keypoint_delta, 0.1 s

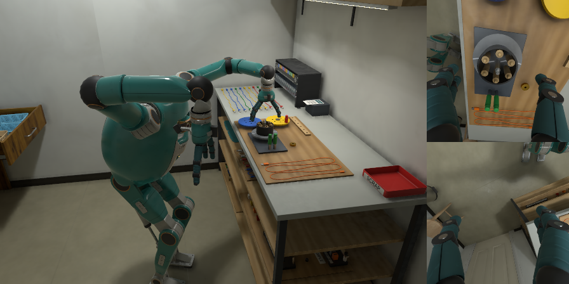R -42 489 819, 0 100 0, 22 0 97, 126, tips 0 -75 146, 12 74 147, -12 74 147. L 259 641 1568, 1 100 0, 98 -1 22, 126, tips 0 76 145, 12 -75 146, -12 -74 146. Base. Camera 785, -1 45 89, 100 2 0

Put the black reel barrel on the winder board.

R500500500 L498526500490501498511500502t500493501i500513501m500512501 B500500500
